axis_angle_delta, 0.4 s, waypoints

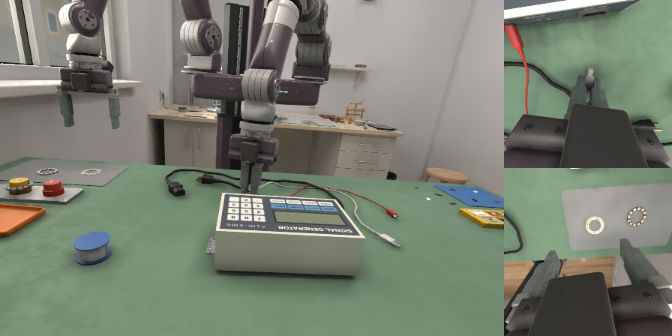R 302 -445 135, 0 0 -100, 0 -100 0, 94. L 484 -73 32, 9 -4 -100, -42 -91 0, 11. Camera 1002 -168 266, -93 17 -32, 16 98 8

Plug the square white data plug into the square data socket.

right position: 0.0 0.0 0.0; rotation: -0.79 -0.61 0.00 0.1
left position: 3.6 2.5 1.1; rotation: -0.05 -0.13 0.99 15.5; gripper: 0.0
